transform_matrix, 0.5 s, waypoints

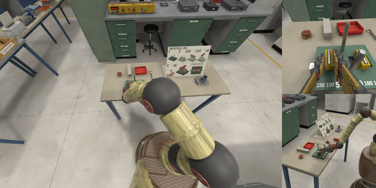R 580 361 822, 82 13 -55, 16 -99 0, 21. Base. Camera 43 202 1556, 51 5 -86, 10 -100 0
matrix: 0.543 0.160 0.824 0.580 0.089 -0.987 0.133 0.361 0.835 0.001 -0.550 0.822; gripper: 0.021
base: 0.000 0.000 0.000

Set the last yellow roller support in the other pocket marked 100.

matrix: 0.538 0.157 0.828 0.580 0.088 -0.988 0.131 0.361 0.838 0.002 -0.545 0.815; gripper: 0.010
